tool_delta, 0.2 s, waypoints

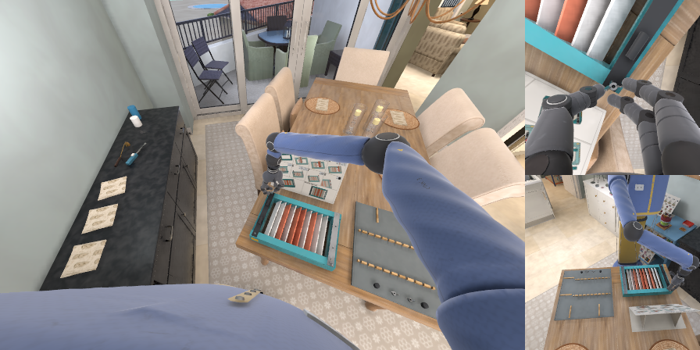R 54 875 631, 0 100 0, -99 0 -12, 15, tips 0 -24 176, 15 25 178, -15 2 174. Base. Camera 975, 0 76 65, 100 0 0

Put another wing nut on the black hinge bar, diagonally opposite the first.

R500500500500500500485t500509497i500487496m500500500 B500500500
